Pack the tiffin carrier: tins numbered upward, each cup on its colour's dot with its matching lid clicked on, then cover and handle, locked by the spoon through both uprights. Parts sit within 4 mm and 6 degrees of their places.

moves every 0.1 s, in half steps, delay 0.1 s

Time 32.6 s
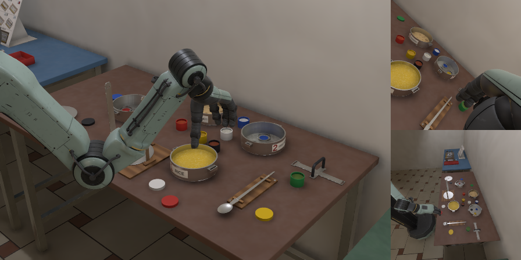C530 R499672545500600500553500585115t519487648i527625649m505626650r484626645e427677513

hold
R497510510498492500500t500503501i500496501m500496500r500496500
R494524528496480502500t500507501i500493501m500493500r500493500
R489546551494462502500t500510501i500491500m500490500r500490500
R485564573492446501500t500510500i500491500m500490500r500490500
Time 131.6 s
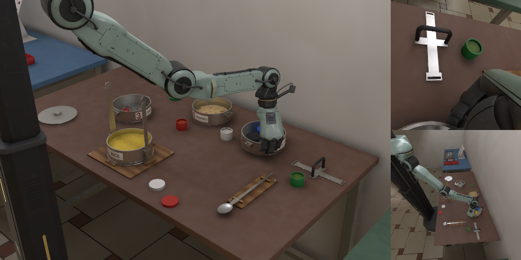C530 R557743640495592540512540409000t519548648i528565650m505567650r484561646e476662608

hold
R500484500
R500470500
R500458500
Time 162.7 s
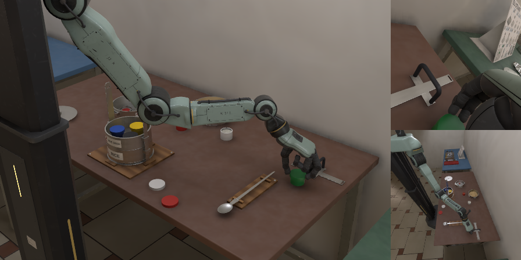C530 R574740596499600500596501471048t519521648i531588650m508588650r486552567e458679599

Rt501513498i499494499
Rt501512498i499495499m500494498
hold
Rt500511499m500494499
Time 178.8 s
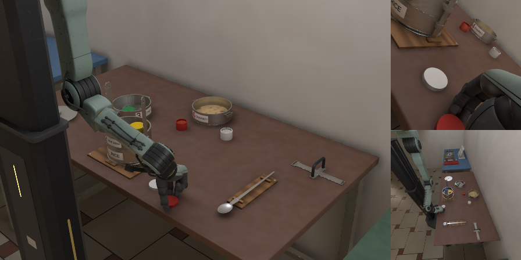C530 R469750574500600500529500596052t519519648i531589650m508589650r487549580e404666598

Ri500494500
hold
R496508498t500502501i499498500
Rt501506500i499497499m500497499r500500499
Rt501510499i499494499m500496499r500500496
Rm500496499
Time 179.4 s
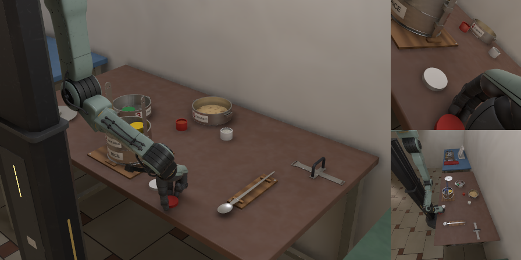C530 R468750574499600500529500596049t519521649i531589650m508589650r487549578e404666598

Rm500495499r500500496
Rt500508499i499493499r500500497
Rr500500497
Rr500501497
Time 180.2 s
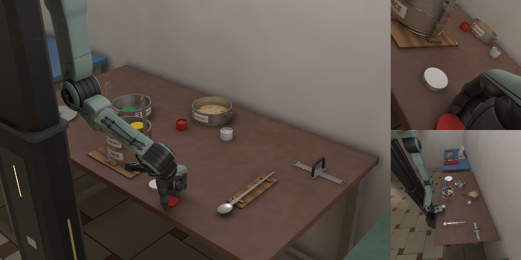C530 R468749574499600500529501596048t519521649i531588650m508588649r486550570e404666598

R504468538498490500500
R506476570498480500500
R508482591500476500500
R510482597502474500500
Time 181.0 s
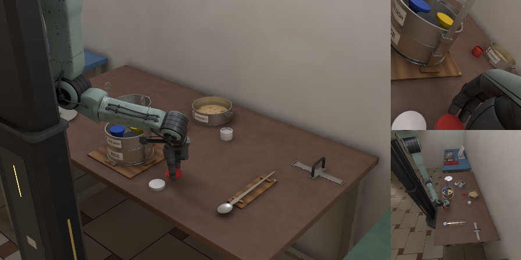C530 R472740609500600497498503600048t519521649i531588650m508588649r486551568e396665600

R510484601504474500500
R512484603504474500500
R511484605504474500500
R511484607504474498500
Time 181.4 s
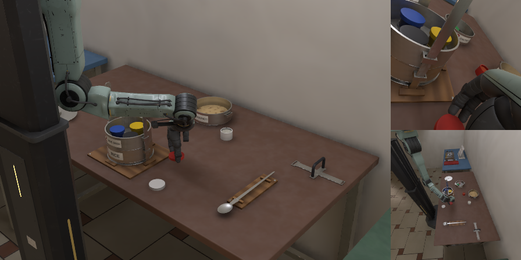C530 R474737629499600497480503598048t519521649i531588650m508588649r486551568e402666597

R511484611504472500500
R511486617504470500500
R508490621504470500500
R504494623504470500500
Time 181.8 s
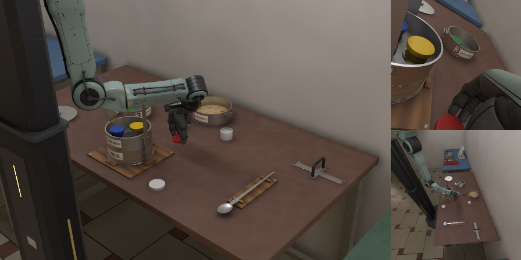C530 R476734657500600497456503590048t519521649i531588650m508588649r486551568e415665602

R502496624504470500500
R500496622504472500500
R499498616504476502500
R499500604502480502500
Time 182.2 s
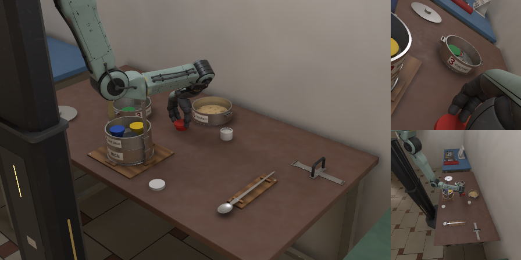C530 R476733681501600498440502580048t519521649i531588650m508588649r486551568e429661615

R499500578502484500500
R499498548504490500500
R501498520504496500500
hold
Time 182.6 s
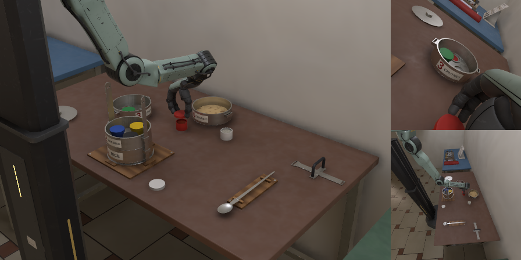C530 R476733696500600499432501573048t519521649i531588650m508588649r486551568e436657624

hold
R500500500
R500508502
R500528502
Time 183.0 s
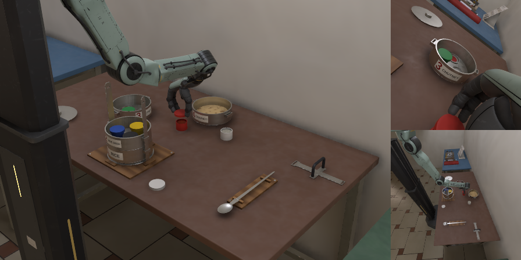C530 R476734696500600499432501573048t519521649i531588650m508588649r486551568e436657624

R500540502
R500538502
R502532502
R500528500
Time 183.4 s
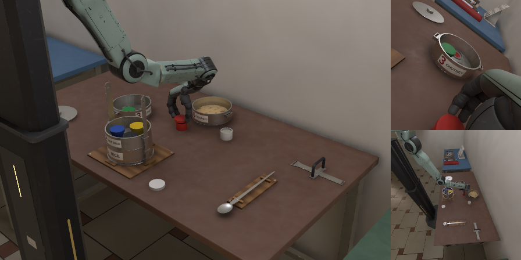C530 R476742696500600499432501573048t519521649i531588650m508588649r486551568e439655626

R500520500
R500514498
Rt500510499m500498500r500501499
hold
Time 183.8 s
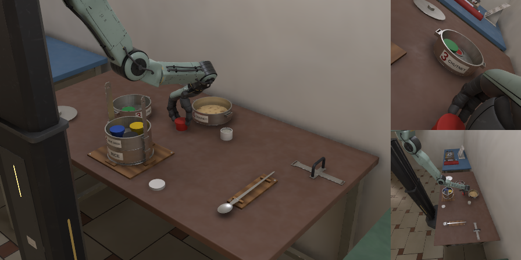C530 R476744696500600500432500573048t519520648i531587650m508587649r486551568e439655627

hold
Rt501514498i499493499m500495499r500500501
Rt502525495i498487498m500490498r500499502
Rt503538490i497481496m499484495
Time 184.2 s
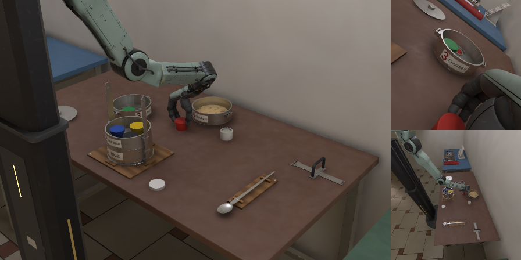C530 R476744696500600500432501573048t519521648i532588650m508588649r486552568e439655627

Rt503538489i497480495m499483495r499500500
R498514500t503539489i497479495m500483495r500501499
R498520500
R498522500r500500499
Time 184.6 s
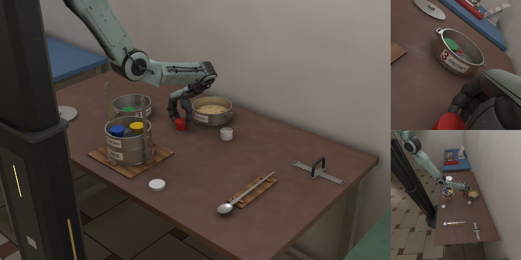C530 R476744696500600500432500573046t519522648i532587650m508587649r486552568e440655627

R498526500
hold
hold
hold
R498508500t503532492i497483496m500486496
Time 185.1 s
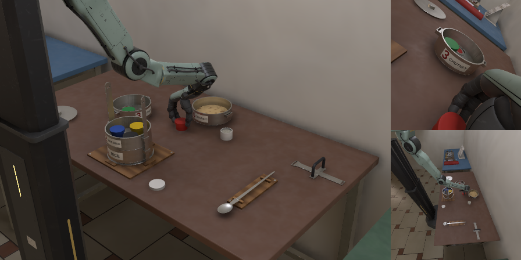C530 R476745696500600500432500573046t519521648i532587650m508586649r486551568e440655627

R498494500t502525495i498487497m500489497
R500482500t502521496i498489498m500491498
R500474500t502518497i498490498m500492498
R498480498t502516498i498491499m500493499
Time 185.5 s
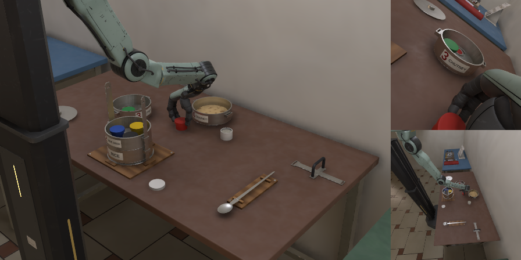C530 R476742697500600499432501573047t519521648i532587650m508587649r486551568e438656626

R498492498t501514498i498492499m500494499
Rt501513499m500495499
Ri499493499
Rt501512499
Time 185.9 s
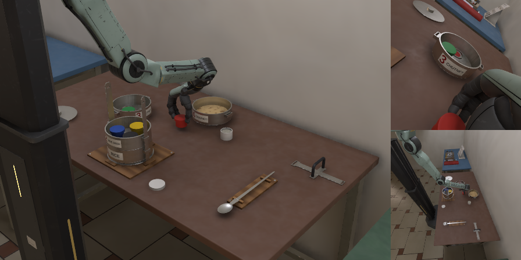C530 R476741696500600499432501573048t519520649i531588650m508587650r486551568e438656626

hold
R496498500500502500500t501511499
R485492509500510500500i499494499m500496499
R473484522500522500500
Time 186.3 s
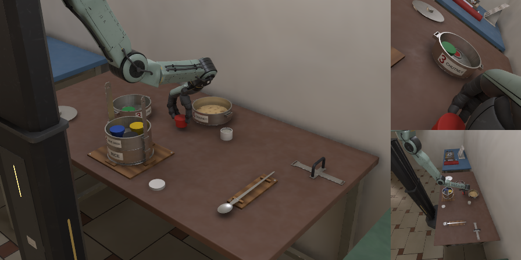C530 R474740697500600499434501575048t519520649i531588650m507587650r486551568e436657625

R453474539500536498500
R439468548500548498500
R435464550500550500500
R437466548502548500500
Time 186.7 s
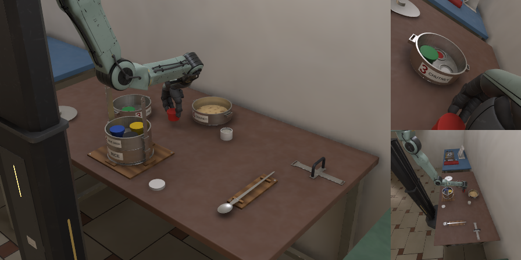C530 R462733707500600498462502592048t519520649i532588650m507587650r486551567e422662618

R441468546502546500500
R445470543502544500500
R449470543502542500500
R449472541502540500500t500510499
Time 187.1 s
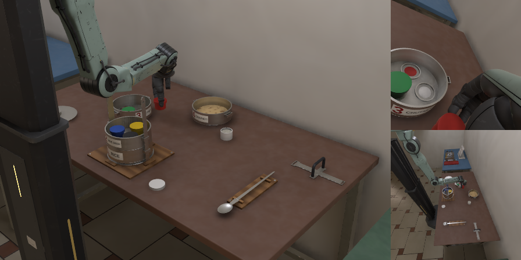C530 R452727716500600498492502600048t519520649i532588650m507587650r486551567e413664613

R450476537502540500500
R452482535500538500500
R452484533500538500500
R454488533502540500500
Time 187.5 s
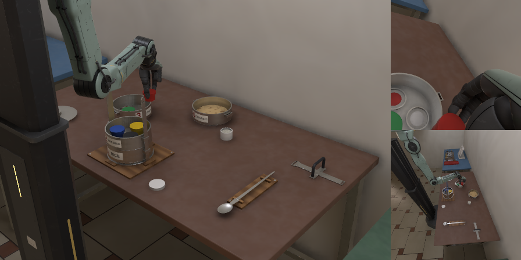C530 R441722724500600498522502598049t519520649i531588650m507587650r486551567e409664614

R454500527502542500500
R457510521500542500500
R457514519500542500500
R450516523500544500500
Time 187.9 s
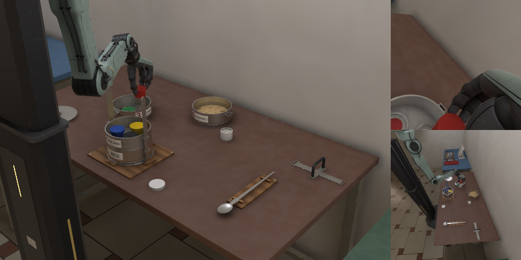C530 R431723730500600499552501586049t519520649i531588650m507587650r486551567e407664618

R442520528500544500500
R440518528502540500500
R448514523502534500500
R463510518500526500500
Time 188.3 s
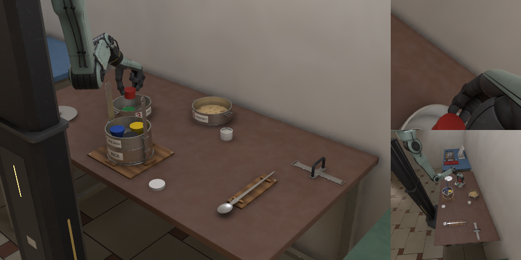C530 R417727736500600500578500563049t519520649i531588650m507587650r486551567e402661628

R481504509
hold
R502498498500500502500
hold
